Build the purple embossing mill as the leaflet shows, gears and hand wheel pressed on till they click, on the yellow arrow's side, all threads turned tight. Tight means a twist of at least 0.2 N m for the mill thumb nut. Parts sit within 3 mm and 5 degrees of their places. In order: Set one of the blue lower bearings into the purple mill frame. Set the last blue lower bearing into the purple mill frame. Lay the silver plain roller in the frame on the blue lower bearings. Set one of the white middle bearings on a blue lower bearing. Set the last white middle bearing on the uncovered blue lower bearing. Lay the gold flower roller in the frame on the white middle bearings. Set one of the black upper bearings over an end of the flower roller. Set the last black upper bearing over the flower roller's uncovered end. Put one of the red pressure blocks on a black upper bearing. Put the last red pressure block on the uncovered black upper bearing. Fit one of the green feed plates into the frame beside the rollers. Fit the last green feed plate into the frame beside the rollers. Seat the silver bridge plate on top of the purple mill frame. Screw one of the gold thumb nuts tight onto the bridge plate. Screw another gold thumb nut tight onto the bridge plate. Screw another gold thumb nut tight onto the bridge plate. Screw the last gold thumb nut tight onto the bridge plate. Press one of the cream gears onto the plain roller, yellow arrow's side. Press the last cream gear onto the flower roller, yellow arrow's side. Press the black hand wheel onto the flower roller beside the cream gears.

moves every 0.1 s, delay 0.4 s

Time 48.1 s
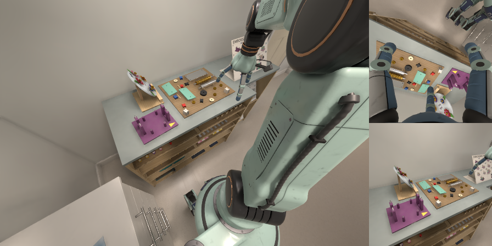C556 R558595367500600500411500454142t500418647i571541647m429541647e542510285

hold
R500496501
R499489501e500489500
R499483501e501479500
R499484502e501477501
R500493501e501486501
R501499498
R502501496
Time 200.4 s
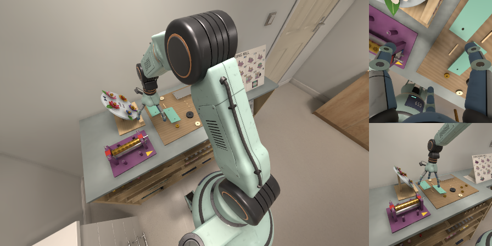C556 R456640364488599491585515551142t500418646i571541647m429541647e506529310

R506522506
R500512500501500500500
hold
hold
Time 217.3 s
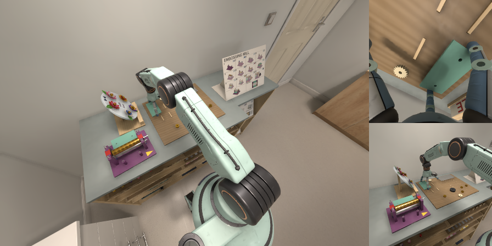C556 R452668404512599506414514450142t500390628i574541646m425542645e491574334

R500484500
R500492500
hold
R500500500
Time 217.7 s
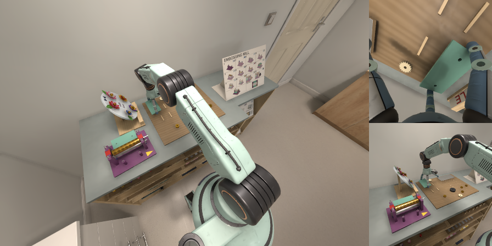C556 R452661404512599507414514450142t500390628i573541646m425542645e492570333

hold
R500498499500501500500
R499492492500503501500
R497484483500507502500
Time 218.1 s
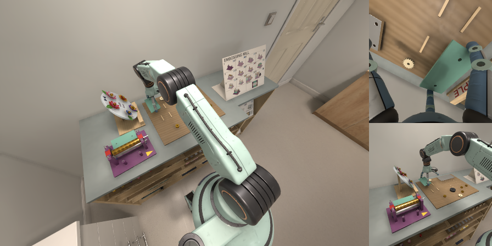C556 R452657404512599507414514450142t500390628i573541646m425542645e492568332

R496476472501511502500
R494470463501515502500
R493466457500517502500
R493466455500518503500
R493468452500520503500
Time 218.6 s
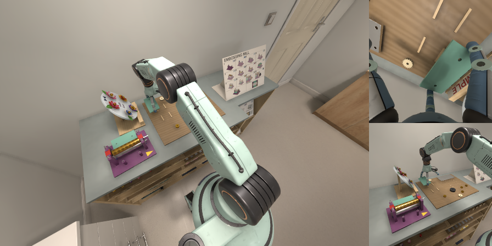C556 R452654401511599507412513455142t500390628i573541646m425542645e493562330

R492473450500521502500
R492482447499521502500
R491491445499522503500
R491497444499523503500
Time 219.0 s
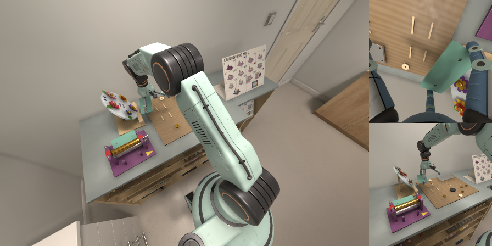C556 R449640383509599506403510479142t500390628i573541646m425542645e495543318

R491499444499523503500
R491500443499523503500
R491501443499523503500
R491503443499524502500
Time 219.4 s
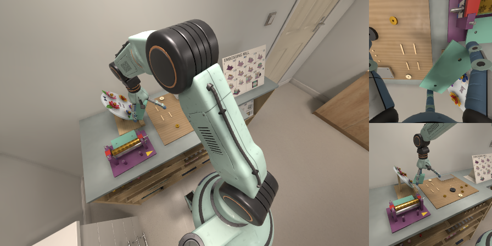C556 R445632360507600505401506511142t500390628i573541646m425542645e498530304

R491505444499524502500
R490507444498523503500
R491508445498522503500
R492508450498520502500
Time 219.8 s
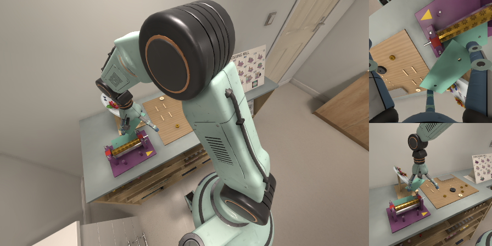C556 R441632335503600503411502545142t500390628i573541646m425542645e500522293

R493509458498517502500
R495514474499511501500
R498519489499505500500
R499519497
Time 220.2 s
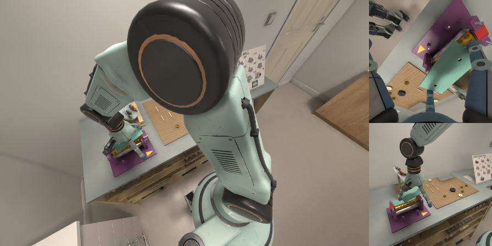C556 R436635310501600502432499574142t500390628i573541646m425542645e500519284

R500516500
R501510500
hold
hold
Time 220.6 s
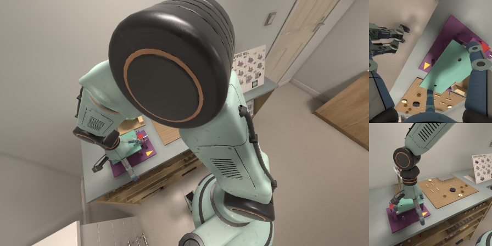C556 R434641298500600500447500585142t500390628i573541646m425542645e497520280

hold
hold
R500505500501500501500
R500510500501500502500
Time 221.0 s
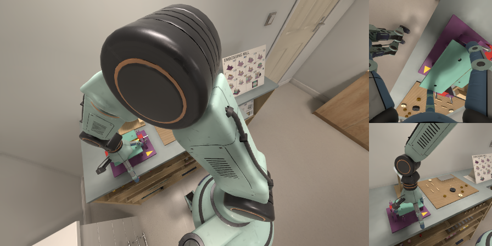C556 R434645297500600500447500585142t500390628i573541646m425542645e495522281

R500513500
R500515500
R500517500
R500516500
R500515500
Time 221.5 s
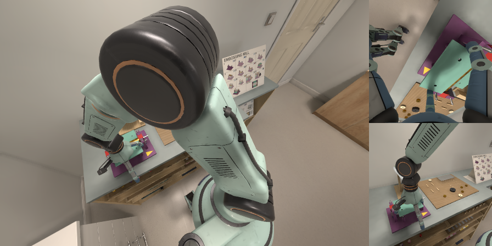C556 R434647297498600501447499585142t500390628i573541646m425542645e494522281

R500513500
R500507500
R500502500
hold
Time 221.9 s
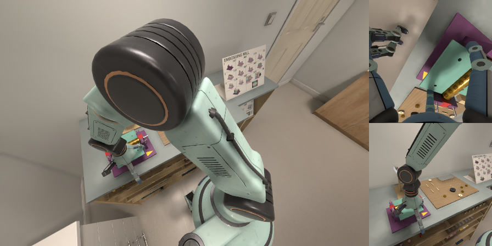C556 R434655297498600501447499585142t500390628i573541646m425542645e490525283

hold
hold
hold
R500501500501500499500
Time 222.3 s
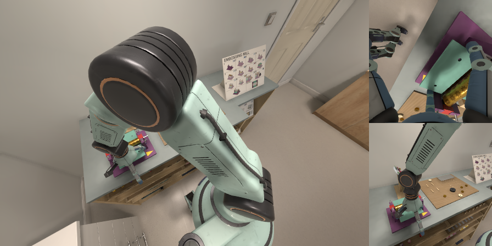C556 R434658297498600501447498585142t500390628i573541646m425542645e488527283

R500502500
R499503500
R499504500
R500504500
R500503500
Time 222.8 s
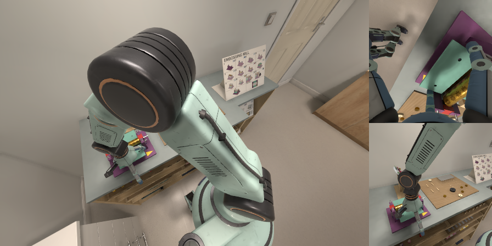C556 R434659297499600501447498585142t500390628i573541646m425542645e487527283

hold
hold
hold
hold
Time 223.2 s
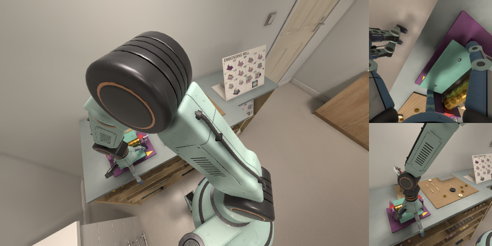C556 R434660297499600501447498585142t500390628i573541646m425542645e486528284

Ri510506494m491505495
Ri516510489m486508491
Ri518510488m484509489
Ri508505494m494504495
Ri497499502m504499502
R500500501i489496507m509498505
Ri485495508m507498504
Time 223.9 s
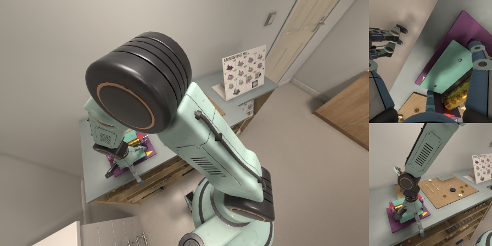C556 R434660297499600502447498585142t500390628i580545642m419546641e486528284

Ri490496505
Ri499500500
Ri506502497
hold
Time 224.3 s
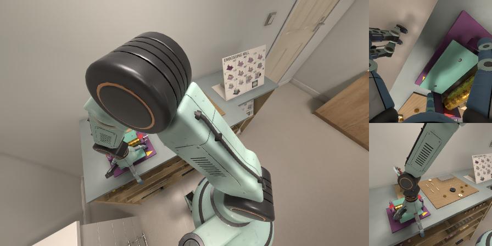C556 R434660297499600502447498585142t500390628i584548639m416548639e486528284

hold
R500488500
R500475500
R500463500
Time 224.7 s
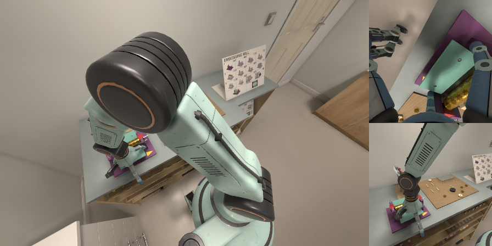C556 R434660298499600502447498585142t500390628i576545643m420547641e486528284

R501456502
R503454511500496499500
R506456523500491499500
R509464537500486499500
